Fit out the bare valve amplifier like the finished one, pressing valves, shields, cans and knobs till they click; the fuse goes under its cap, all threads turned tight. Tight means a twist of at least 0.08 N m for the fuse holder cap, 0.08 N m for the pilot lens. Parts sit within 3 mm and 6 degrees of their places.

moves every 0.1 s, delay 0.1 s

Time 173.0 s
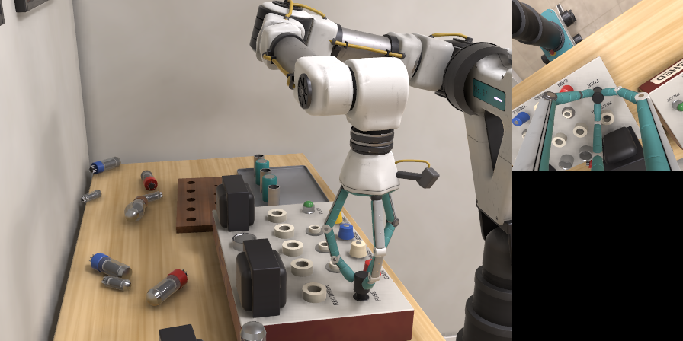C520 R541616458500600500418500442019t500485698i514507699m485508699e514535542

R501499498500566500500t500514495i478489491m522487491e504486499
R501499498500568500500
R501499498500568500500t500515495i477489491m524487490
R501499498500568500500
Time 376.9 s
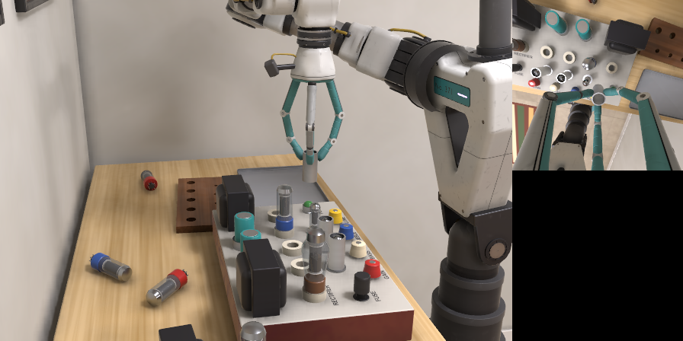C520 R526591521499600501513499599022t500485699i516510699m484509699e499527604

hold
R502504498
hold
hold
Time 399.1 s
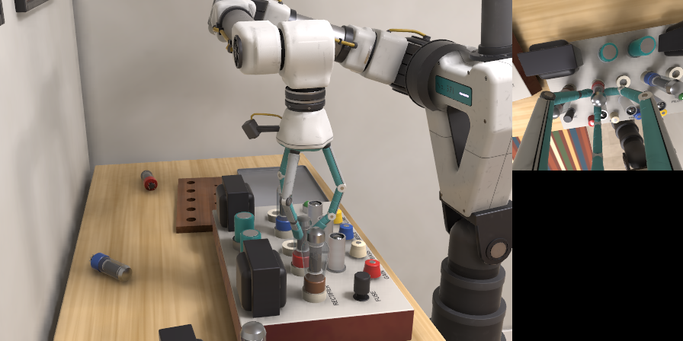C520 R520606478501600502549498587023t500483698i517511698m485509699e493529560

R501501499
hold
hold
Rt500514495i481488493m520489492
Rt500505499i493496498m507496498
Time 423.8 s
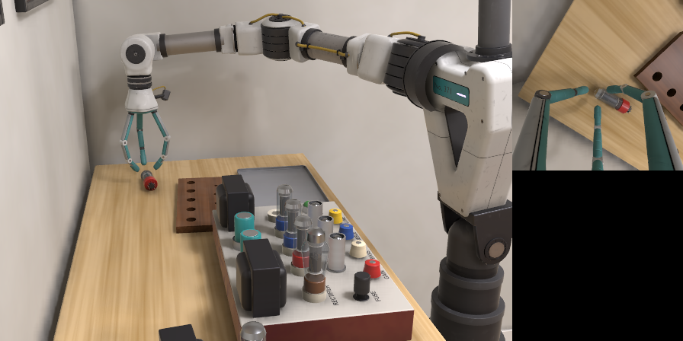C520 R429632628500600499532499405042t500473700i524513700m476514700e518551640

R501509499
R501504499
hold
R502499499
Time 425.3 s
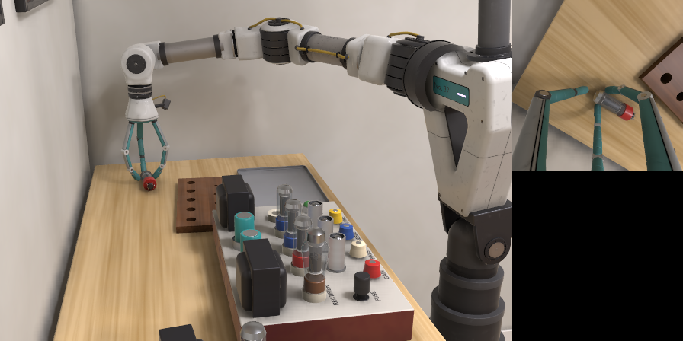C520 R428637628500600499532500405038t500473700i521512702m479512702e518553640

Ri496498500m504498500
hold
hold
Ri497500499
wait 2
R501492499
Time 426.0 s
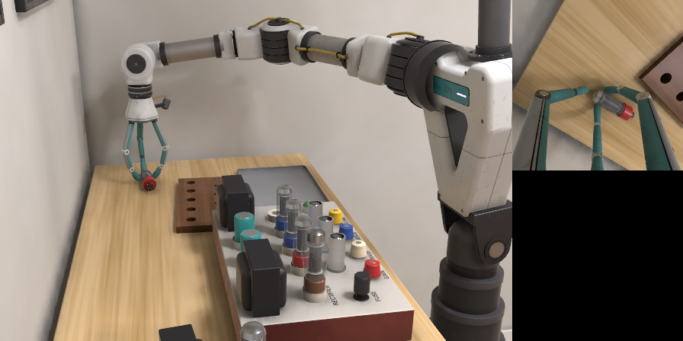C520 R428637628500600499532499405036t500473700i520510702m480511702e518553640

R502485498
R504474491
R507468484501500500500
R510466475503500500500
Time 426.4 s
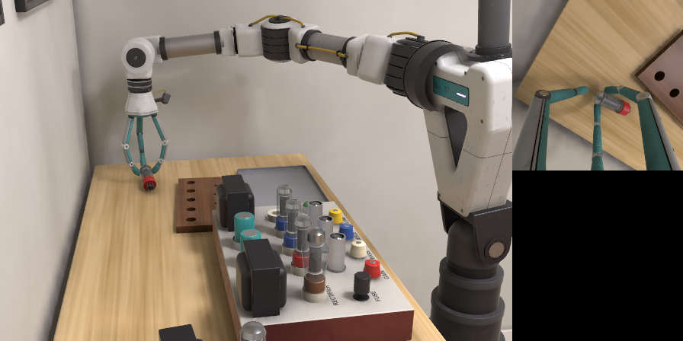C520 R428633627500600499532500405036t500473700i520511702m480511702e518552640

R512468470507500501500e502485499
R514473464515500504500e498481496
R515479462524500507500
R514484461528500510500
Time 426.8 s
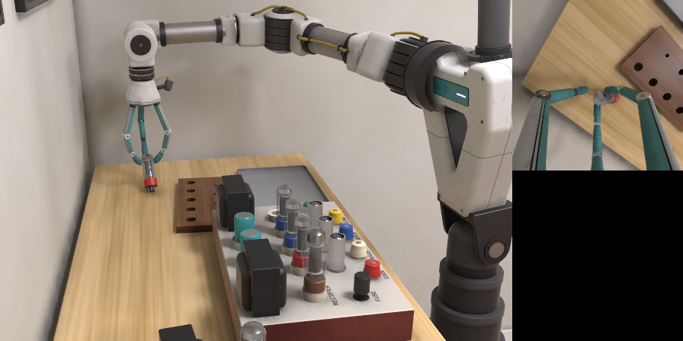C520 R432621617497599511532511406036t500473700i520511702m480511702e519546641

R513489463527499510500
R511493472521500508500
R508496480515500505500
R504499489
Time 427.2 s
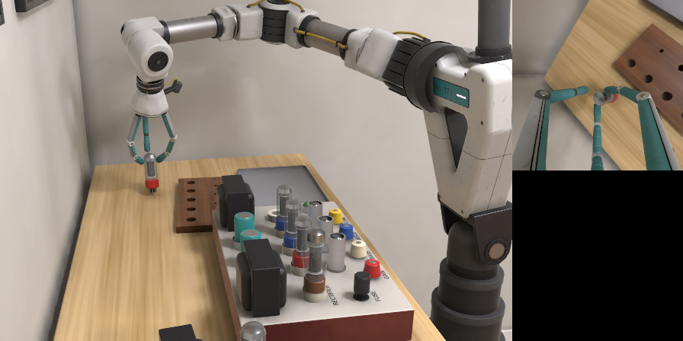C520 R436618607486591540529542414036t500473700i520511702m480511702e515540635

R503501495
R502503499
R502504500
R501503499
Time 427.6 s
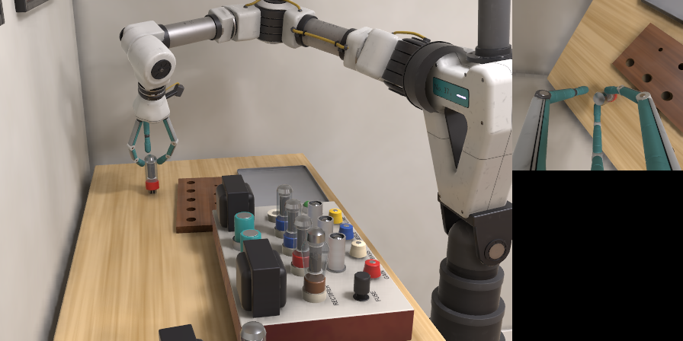C520 R436618606485589544529547416036t500473700i520511702m480511702e513539633

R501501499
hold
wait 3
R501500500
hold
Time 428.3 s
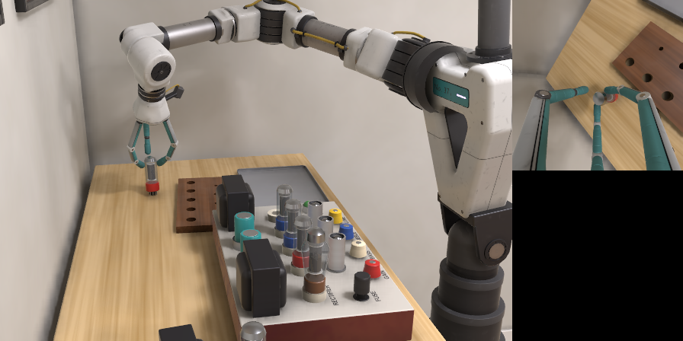C520 R436619606485589544529546416036t500473700i520511702m480510702e513540633

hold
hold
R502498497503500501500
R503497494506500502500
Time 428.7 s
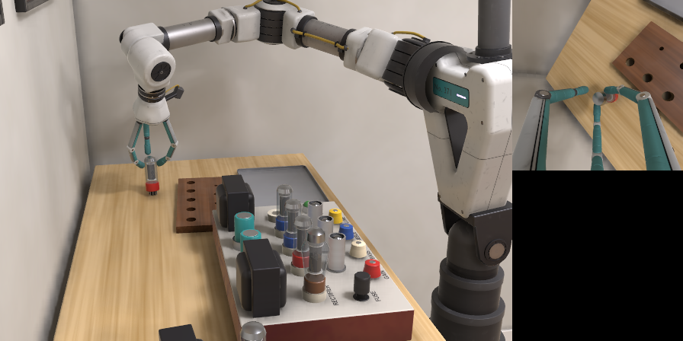C520 R436620606485589544529546416035t500473700i520510702m480510702e513540633

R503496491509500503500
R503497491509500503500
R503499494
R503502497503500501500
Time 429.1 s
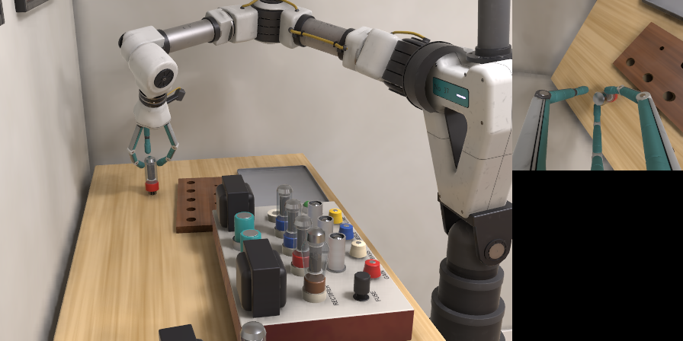C520 R436619604483584551528554420036t500473700i520511702m480510702e510539629

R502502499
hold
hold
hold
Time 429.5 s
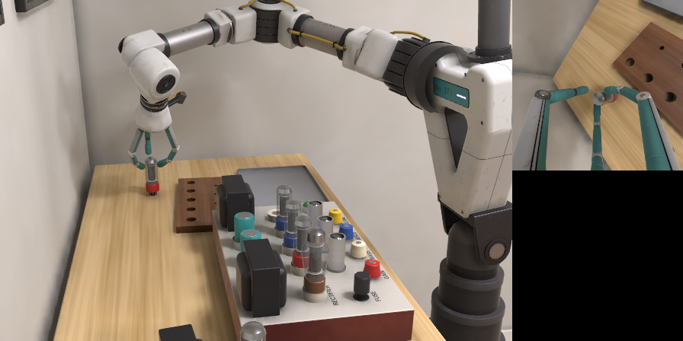C520 R437619604482583553527556422035t500473700i520510702m480510702e509539628

Ri498500500m503500500
Ri499500500m501500500
Ri500501500m499500500
Rt500498500i501501500m499501500
Rt500497500i502501500m498502500
Rt500497500i503502500m498502500
Rt500495500i505503499m495503499
Rt500497500i505504499m494504498
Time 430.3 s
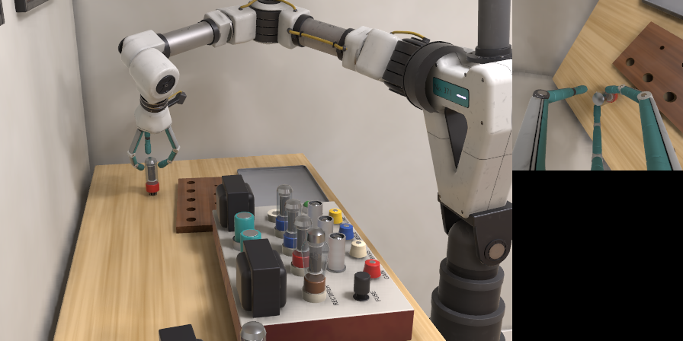C520 R437620604482583553527556422041t500470700i522512702m478511702e509539628

Rt500499500i503502498m497503498
Rt500503500i500501499
R501499499499500500500t500504500i499500499m501500499
R501499500496500499500m501500499
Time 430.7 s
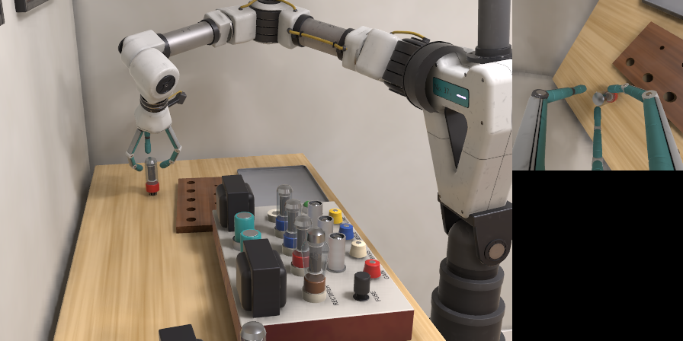C520 R437620604482583553527556422048t500469700i526515700m474515700e509539628

R501499501490500497500
R500499503482500494500m501500500e513508519
R500500505474500491500
R500500505469500490500
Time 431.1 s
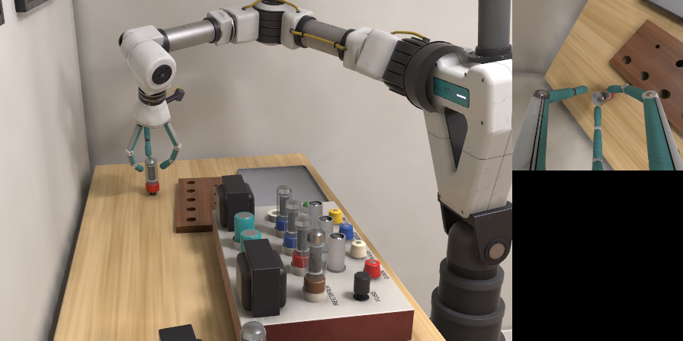C520 R437620604485588544529547417046t500471700i525515700m475515699e512540632

R500501505468500490500
R499500504473500492500
R499499503480500494500
hold
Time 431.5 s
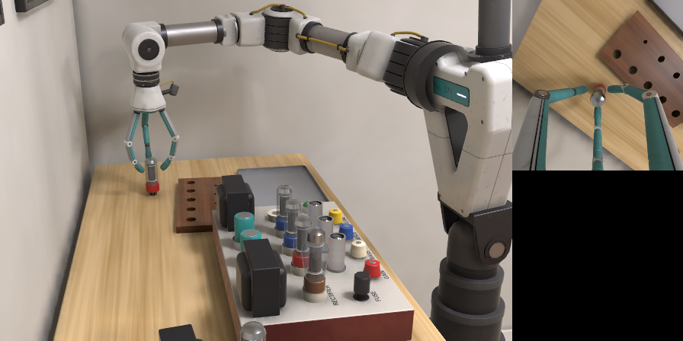C520 R437622603498600507532507406046t500471700i525515700m475515700e518545639

hold
R501498498499500500500
hold
hold
hold
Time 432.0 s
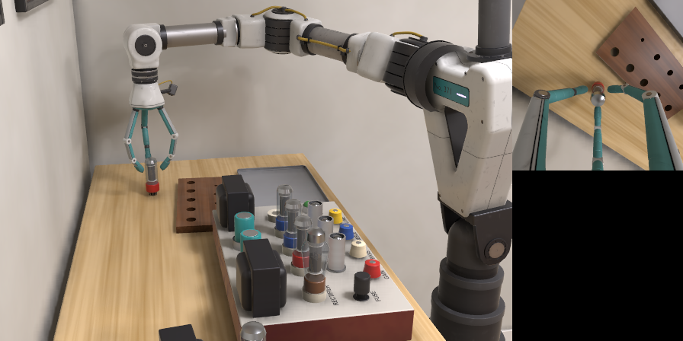C520 R437622603500600501532501405046t500471700i525515700m475515700e518547640

hold
R502498499
hold
R502498499
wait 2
Rt500505500i496497500m504497500
hold
Rt500505500i496497500m505497500
Rt500505500i495498500m505498500
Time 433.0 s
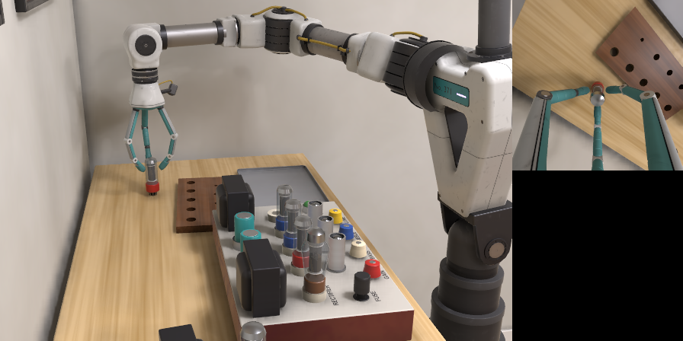C520 R437622603500600501532501405037t500475700i522512700m479512700e519547640

Rt500505500i495498500m505498500
Rt500505500i495498500m505497500
Rt500505500i496497500m504497500
Rt500503499i496497499m504497499
Rt500508497i489493496m511493496
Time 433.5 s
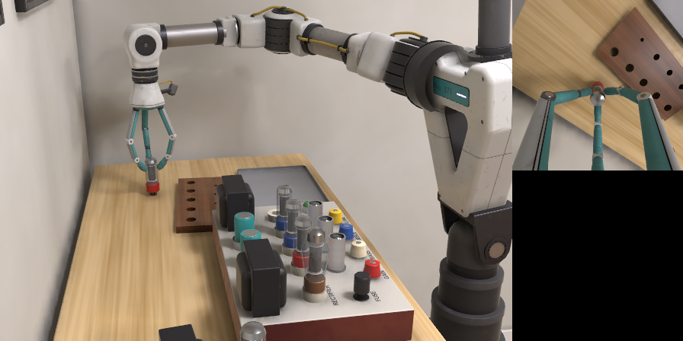C520 R437622603500600501532501405027t500481700i517510700m483510700e519547640

Rt500513495i483490493m517490493
R502496499t500514495i482490493m518490493
R502491499i483490493
R503480497m517489493
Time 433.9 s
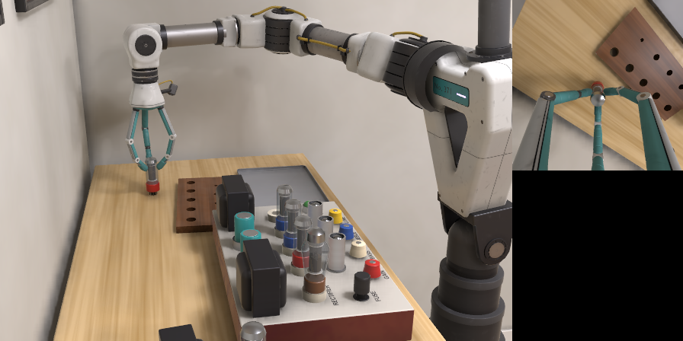C520 R437622603500600501532501405024t500482699i516510699m484510700e519547640

R506467494t500512496e500488499
R514458487
R524454477500499500500
R533456468
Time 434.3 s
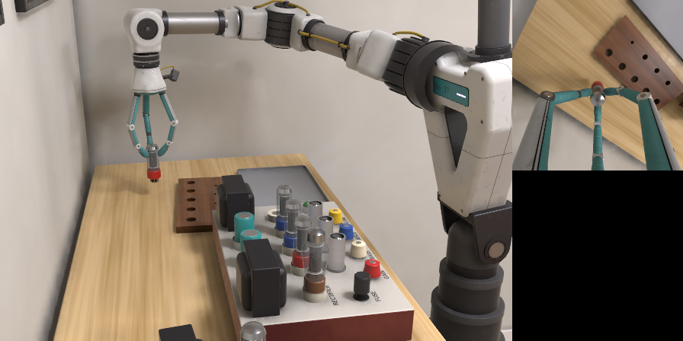C520 R439611600500600500532501405024t500481699i516510699m484510699e519543640

R538459463
R541463460
R543467459500499499500
R544470457e502490499
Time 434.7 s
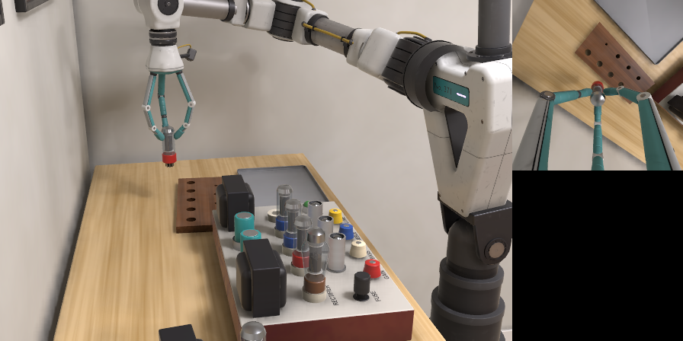C520 R450599589499600501533501406024t500481699i516510699m484510699e522539642

R544472456e501489498
R545474456e499487495
R546476455e497487493
R547479455500499499500e496487492
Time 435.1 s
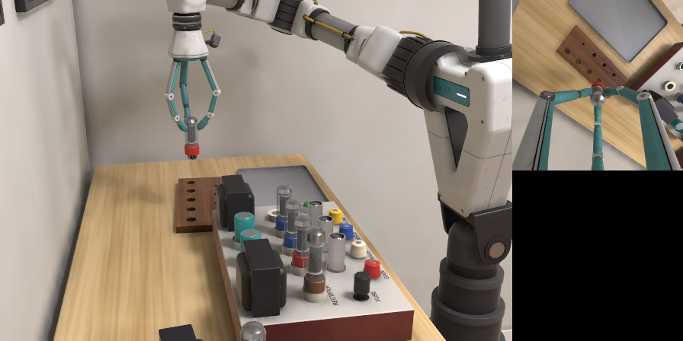C520 R467588573499600501534501406024t500481699i516510699m484510699e522535640

R547481454
R547483454
R547486454499499499500
R548491453
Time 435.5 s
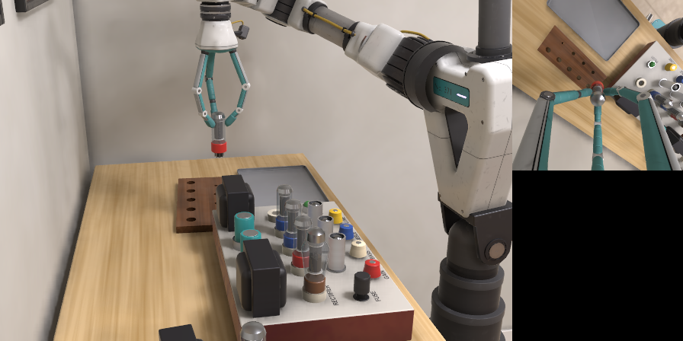C520 R483582557500600501535501406024t500481699i516510699m484510699e519529636

R549496453e489484479
R548503453
R547512455
R541524460
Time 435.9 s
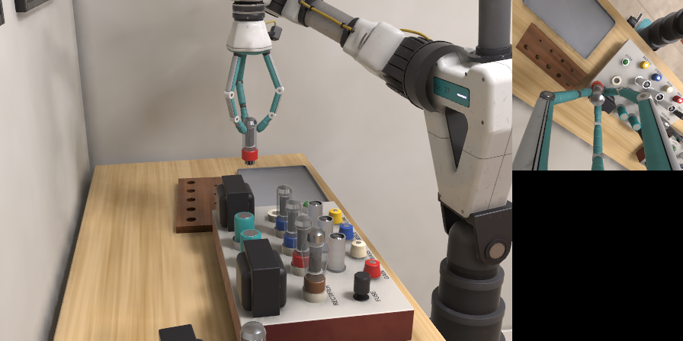C520 R498581543500600501535501406024t500481699i516510699m484510699e515523627

R533536468499499500500i485489494
R523539478
R514534488
R506522495
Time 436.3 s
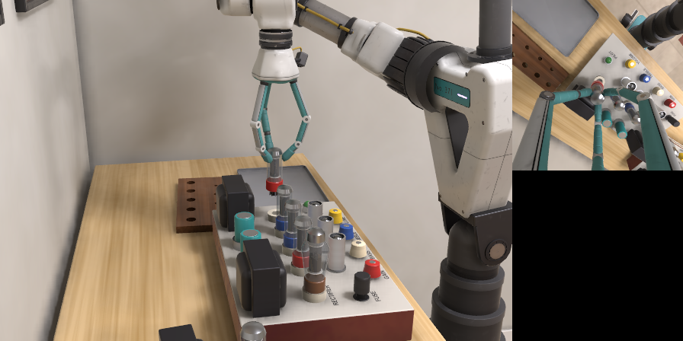C520 R510593530500600500536500407024t500481699i515510699m485510699e509522619

R503511498
Ri486488494
hold
hold
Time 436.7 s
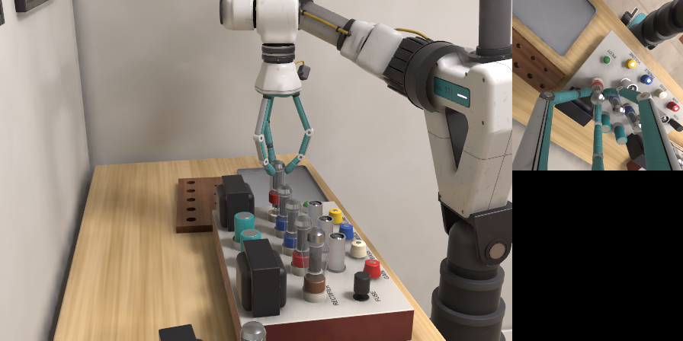C520 R511598529500600500536500407024t500481699i516510699m485510699e507524618

R500502500500500499500
R500506500
R500510500499500499500e501507507
R500511500i485488494m515489494e502504506
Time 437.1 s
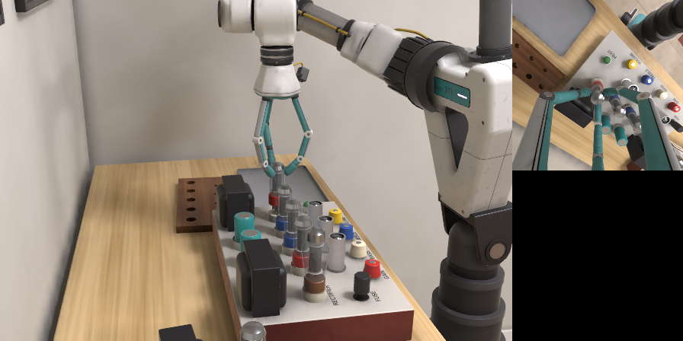C520 R511599530501600500536499407024t500481699i516509699m485510699e507525618

R501510500e501506506
R501508500e500506503
R501509499e499507503
R501509499
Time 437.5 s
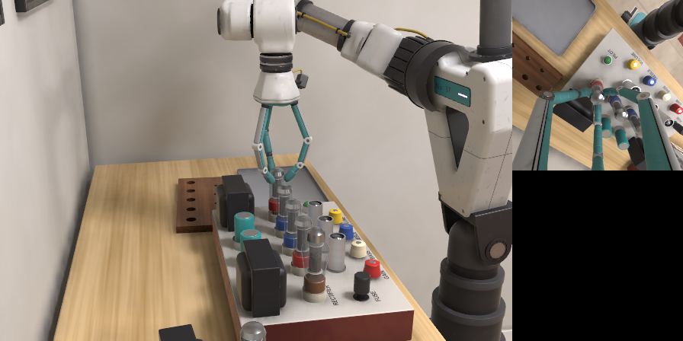C520 R511602530501600499536498407024t500480699i516509699m485510699e507526619

R501507499
Rt500513497i486488494m514488494
hold
hold
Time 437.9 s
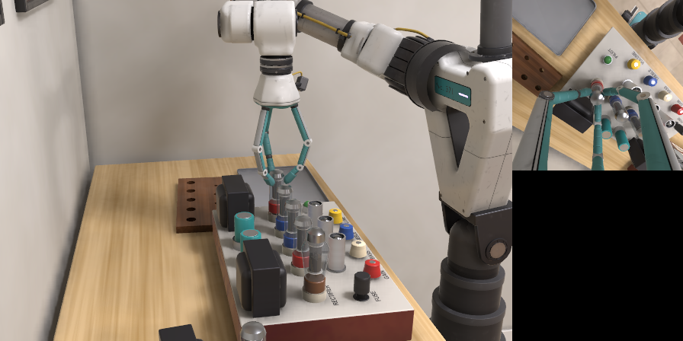C520 R511603530501600499536498407024t500480699i516509699m485509699e507527619

hold
R501502500
R501498500
R501492500
R502486499
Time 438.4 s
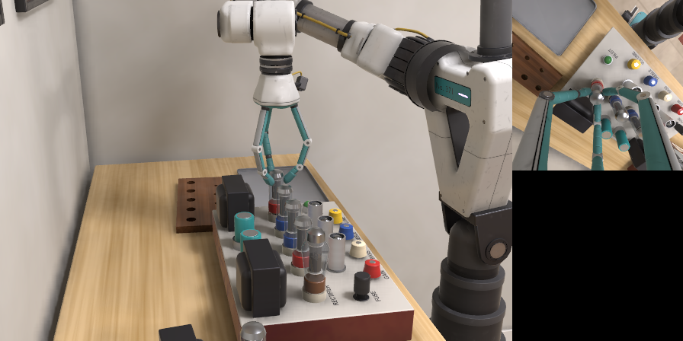C520 R510603530501600499536498407024t500479699i516508698m485508698e507527619

R502483499t500515496i487490495m513490495
R502485499
R501491499
hold
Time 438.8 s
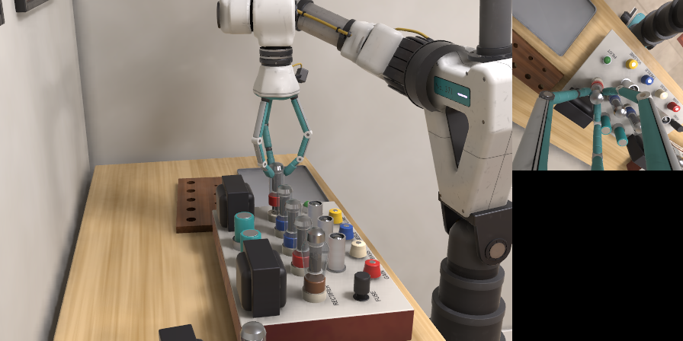C520 R511599530501600499536498407024t500479699i516508698m485508699e508525619

hold
hold
R502503498502500499500t500515495i487489495m513489494
R503507498504500499500
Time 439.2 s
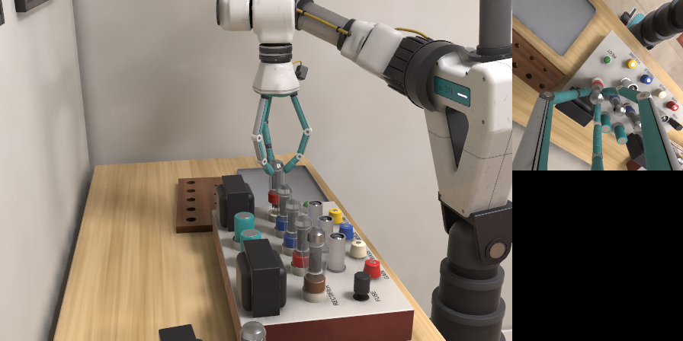C520 R510598530501600499536498407024t500479699i516508698m485508699e508525619

R502510498504500499500
R502510498503500500500
R502509499502500500500
R502509499
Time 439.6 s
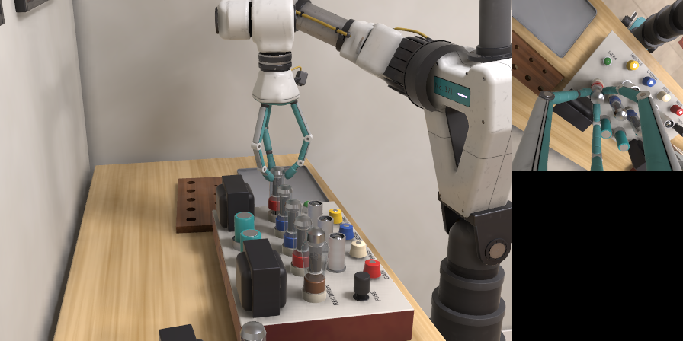C520 R511601530502600503536502407025t500480699i518507699m484507698e506525616

R501510499i484490494m514491495
R501510499
R501508500
hold
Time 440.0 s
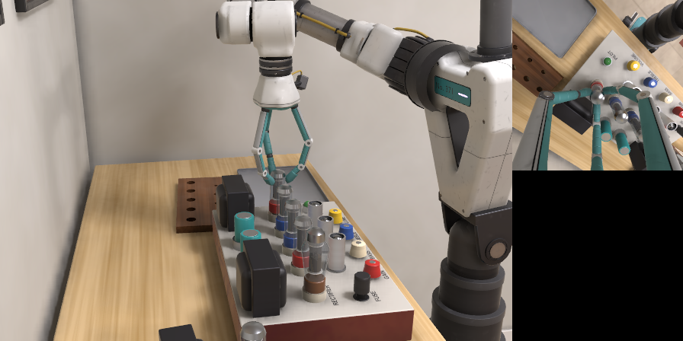C520 R511603529502600503536502407024t500481698i518507699m484507698e505526615

hold
Ri483491495
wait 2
R501507500t500519494i476487490m521488492
R501509500t500520494i474486490m523488492
R501513500m523488491
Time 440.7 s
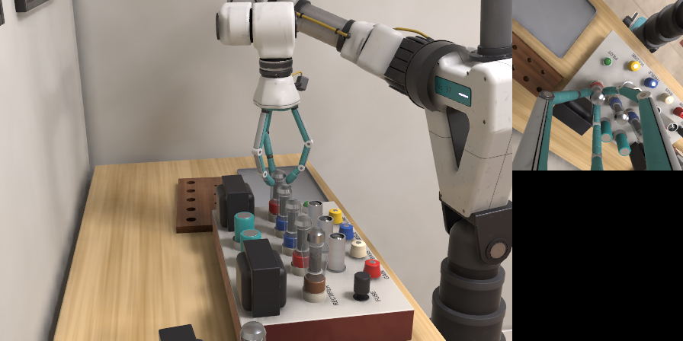C520 R511604530502600503536502407024t500481698i517508698m484507698e505526615

R501515500t500520494i474487490m525488490
R501514499
R502515499
hold
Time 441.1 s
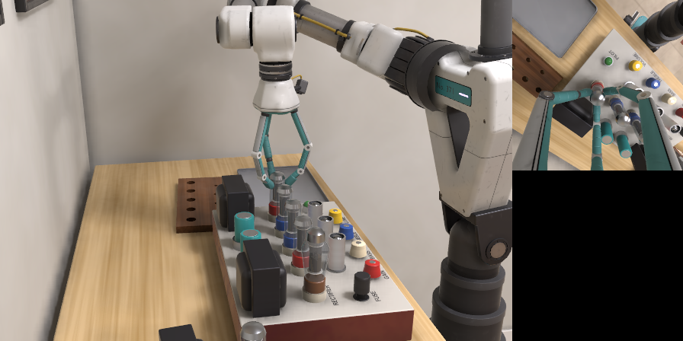C520 R511606530502600503536503407024t500481698i517508698m484506697e504527615

hold
R502508499
R502505499
R502502499e502500505
R502501499e502500504
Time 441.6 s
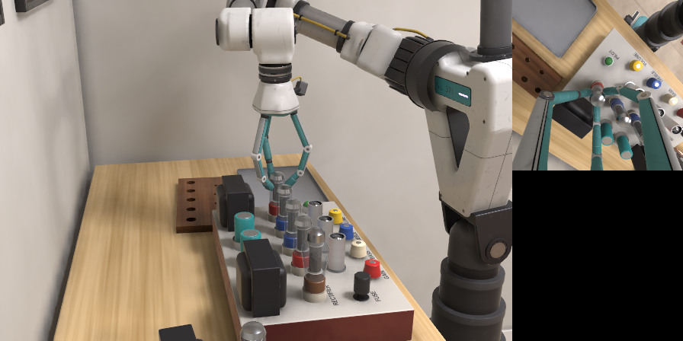C520 R511606530502600503536503407023t500481698i517509698m485506697e504527615

R502501499e502500504
hold
hold
hold
Rt500510497i487493496m513494496
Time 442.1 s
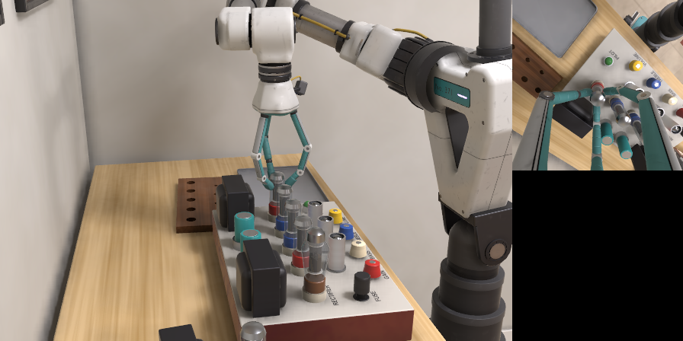C520 R511606530502600503536502407024t500481698i517509699m484506698e505526615

Rt500501500i500500501m500500501
Rt500499500i501500500m499500500
Rt500499500i501501500m499501500
Rt500498499i501501499m499501499
Rt500498500i502501500m498501500
Rt500492500i506504500m493505500
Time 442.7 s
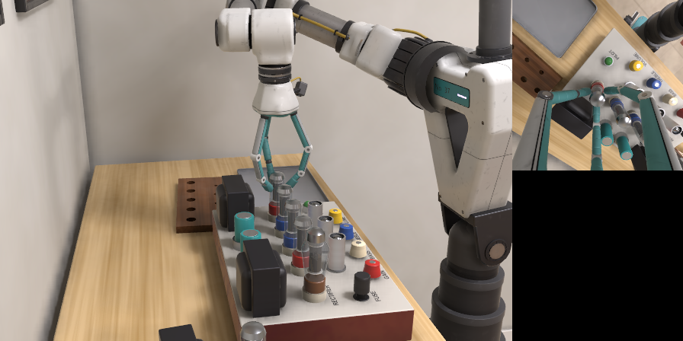C520 R511606530502600504536502407029t500478698i519510699m482507698e505526615

Rt500493501m494506501
Ri504503500m495505501
Rt500499501m498503501
hold
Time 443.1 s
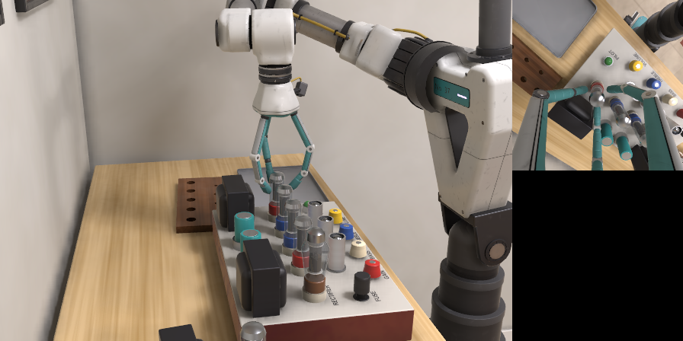C520 R511606530502600503536502407043t500471699i524513699m476513698e505526615

hold
R502495499t500494500i506504500m494504500
R502489499t500490500i509506500m491505500
R502478499m492505500
R502467499
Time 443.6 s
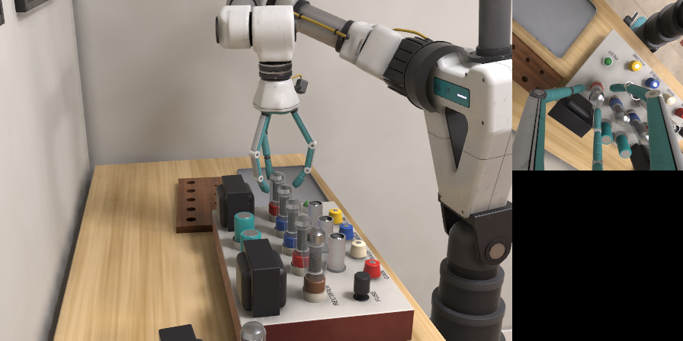C520 R511604530502600503536502407061t500463699i532518699m468518699e505526615

R505455499
R509445499
R513440499e513476501
R516439498e514474500
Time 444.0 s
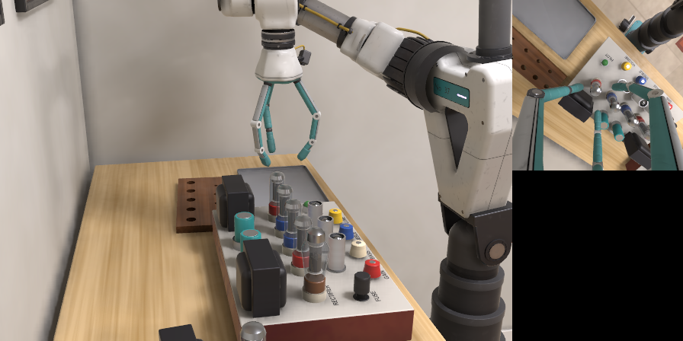C520 R513589530502600503536502407066t500461699i534520699m466520699e507521615

R518441498e514474498
R520446498
R518458498
R514472498e510485500
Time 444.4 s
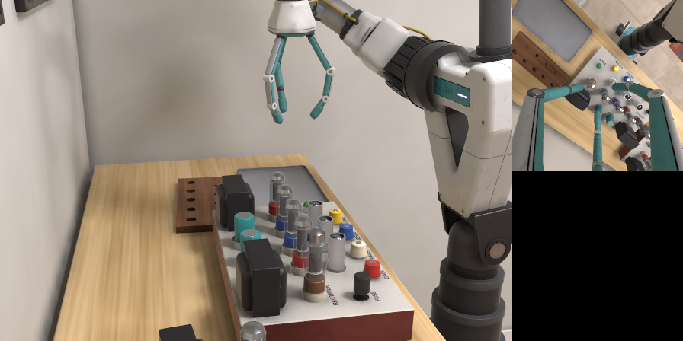C520 R518569529502600503536502407066t500461699i534520699m466520699e512511614

R508486498e508490501
R504494499
hold
hold
